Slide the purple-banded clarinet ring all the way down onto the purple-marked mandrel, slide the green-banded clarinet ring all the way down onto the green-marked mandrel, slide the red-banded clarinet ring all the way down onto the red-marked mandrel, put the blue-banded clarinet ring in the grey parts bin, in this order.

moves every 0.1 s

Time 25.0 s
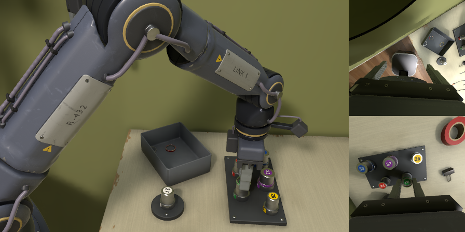C534 R538636389500600500485500401030e488532350 L456581442500600500578500437110e379518427

R498505499
R499505500
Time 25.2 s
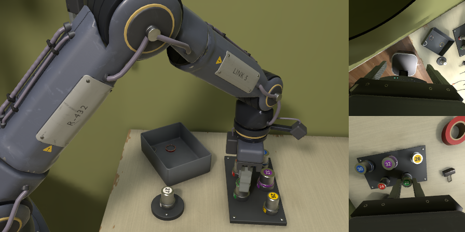C534 R538638389500600500485500401030e488532350 L456581442500600500578500437110e379518427

R499505500
R499504500
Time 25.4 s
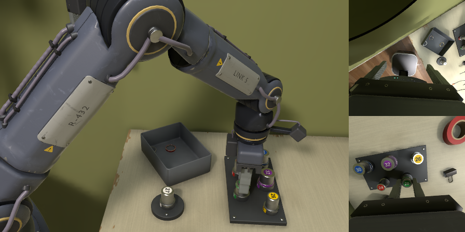C534 R538639389500600499485499401030e488533350 L456581442500600500578500437110e379518427

R499504500
R499504500
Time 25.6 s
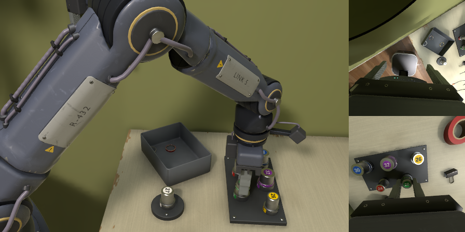C534 R538640389500600499485499401030e489533351 L456581442500600500578500437110e379518427

R499505500
R499505500
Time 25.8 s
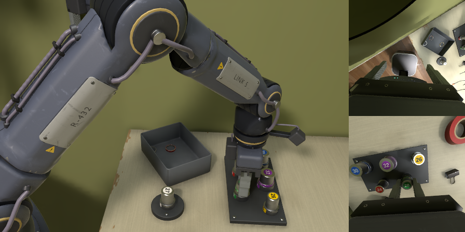C534 R538641389500600500485499401030e489533351 L456581442500600500578500437110e379518427

R499504500
R499504499
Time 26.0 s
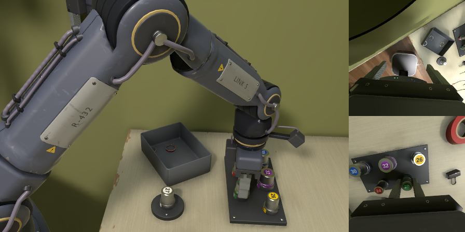C534 R538642389500600500485500401030e490534351 L456581442500600500578500437110e379518427

R499504499
R499504500
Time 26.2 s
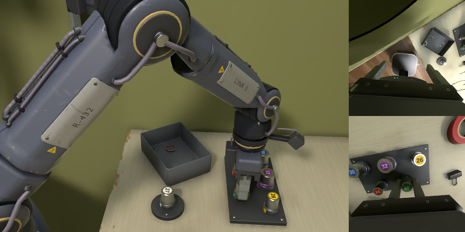C534 R538643389500600500485500401030e490534352 L456581442500600500578500437110e379518427

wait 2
R499499500
hold
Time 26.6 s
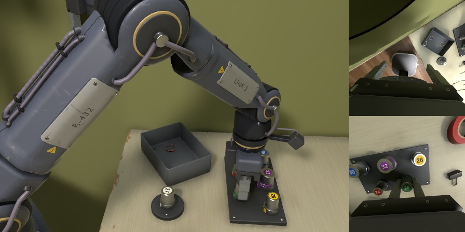C534 R538643389500600500485500401030e490534352 L456581442500600500578500437110e379518427

hold
hold
R499499500500500500511
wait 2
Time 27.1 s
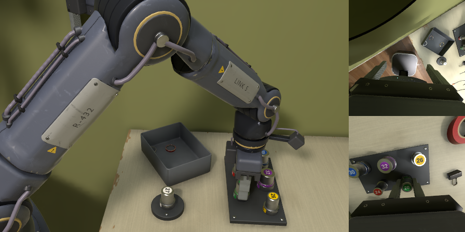C534 R538643389500600499485499401030e490534352 L456581442500600500578500437110e379518427

hold
hold
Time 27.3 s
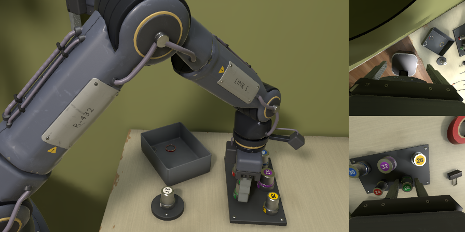C534 R538643389500600499485499401041e490534352 L456581442500600500578500437110e379518427

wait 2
R499496500
R499490499
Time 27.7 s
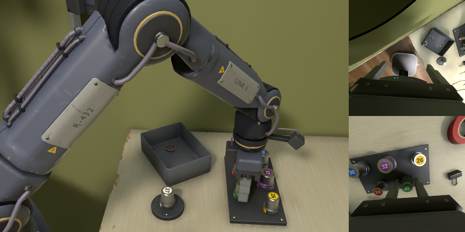C534 R538643389500600499485499401041e490534352 L456581442500600500578500437110e379518427

R498481500
R498474500
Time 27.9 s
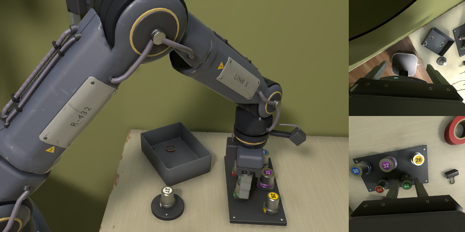C534 R538641388500600500485499401041e489533351 L456581442500600500578500437110e379518427

R494468505500501500500
R487466513500503500500
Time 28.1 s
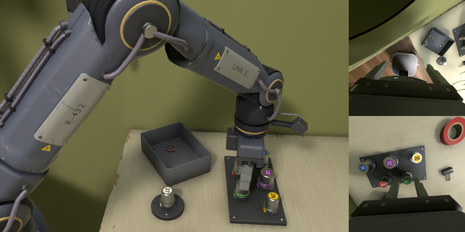C534 R537633389500600500484500401041e486530349 L456581442500600500578500437110e379518427

R477473524500506500500
R468487533500508500500
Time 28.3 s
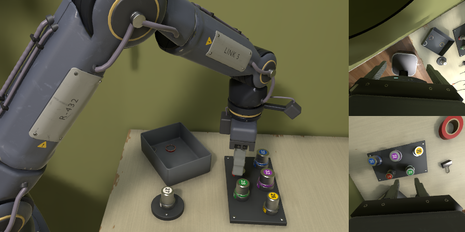C534 R533627394500600500480500402041e483528350 L456581442500600500578500437110e379518427

R463496539500509500500
R461499541500509500500
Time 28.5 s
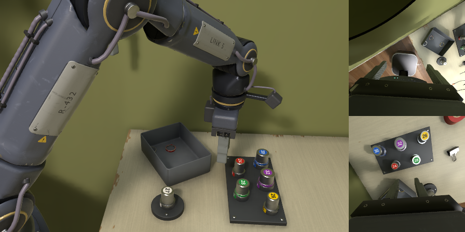C534 R526626403500600500474500403041e480526353 L456581442500600500578500437110e379518427

R462499540500509500500
R462500540500510500500
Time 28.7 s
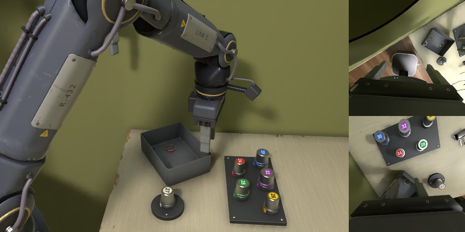C534 R520626409500600499469500405041e478526358 L456581442500600500578500437110e379518427

R462499540500510500500
R462499541501509500500
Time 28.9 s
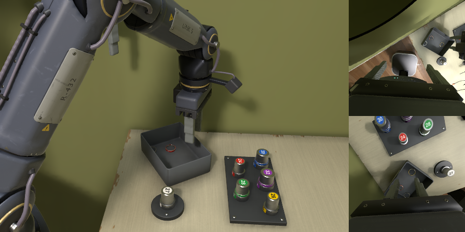C534 R510626420500600499460499408041e475526363 L456581442500600500578500437110e379518427

R466503536501509500500
R472509529500509500500
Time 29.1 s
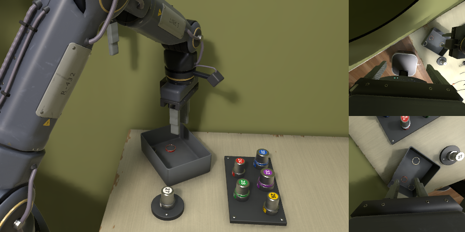C534 R503627428500600500454500411041e472527368 L456581442500600500578500437110e379518427

R481513519500508500500
R491514509501506500500
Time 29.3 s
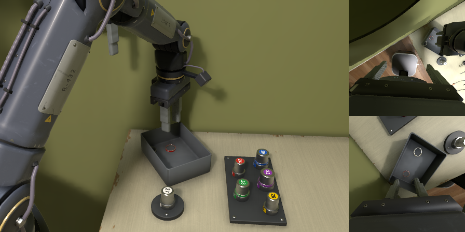C534 R498630433500600499449499414041e471528373 L456581442500600500578500437110e379518427

R497510502501504500500
hold
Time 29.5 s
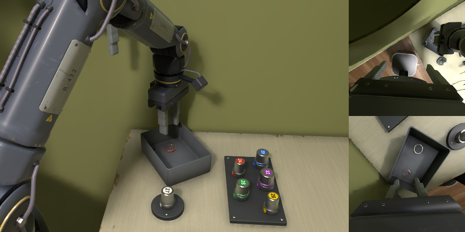C534 R498632433500600500446500416041e471529374 L456581442500600500578500437110e379518427

R499500499
R499499499500500500500
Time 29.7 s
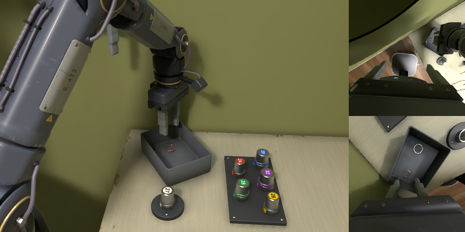C534 R498633433500600500446500416041e471529374 L456581442500600500578500437110e379518427

hold
R500502499
R501507499
